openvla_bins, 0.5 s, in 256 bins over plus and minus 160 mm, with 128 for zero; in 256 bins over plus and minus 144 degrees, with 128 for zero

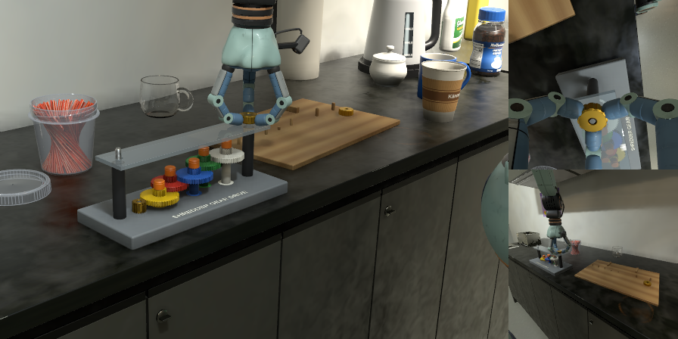R -9 -70 1195, -4 94 34, 3 34 -94, 23, tips 0 -20 132, 16 10 132, -16 10 132. Base. Camera 447, 3 -94 -34

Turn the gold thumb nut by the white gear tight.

128 128 128 126 177 146 14 128 128 128 128 128 128 128 128 128 128 128 128
